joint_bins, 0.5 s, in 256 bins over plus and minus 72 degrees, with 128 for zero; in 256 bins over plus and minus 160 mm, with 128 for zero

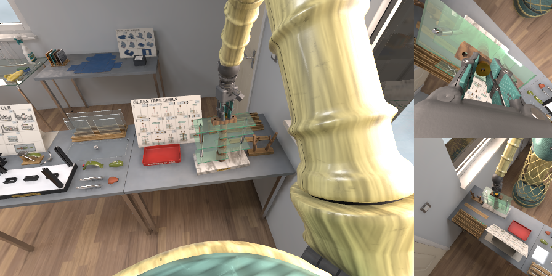R joints 137 4 -14 101 11 -36 -30, 745 -378 349, 0 0 -100, -13 99 0, 26. Torso joints 810. Base. Head -23 45. Camera 126 -32 893, 65 -27 -71, -38 -92 0

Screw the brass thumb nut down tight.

121 110 110 128 168 119 205 0 127 128 128 128 128 128
